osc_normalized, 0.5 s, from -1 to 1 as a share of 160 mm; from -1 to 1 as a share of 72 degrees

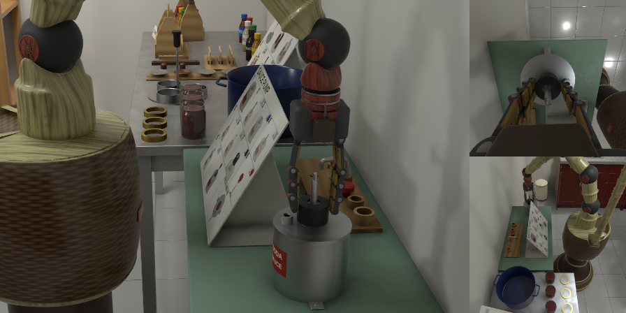R 560 -269 970, 0 1 -100, -99 -16 0, 54. Camera 462 -1364 1510, -4 92 -39, 100 4 1

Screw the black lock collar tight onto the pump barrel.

[0.000, 0.000, -0.003, -0.008, 0.005, -0.794, 0.23]
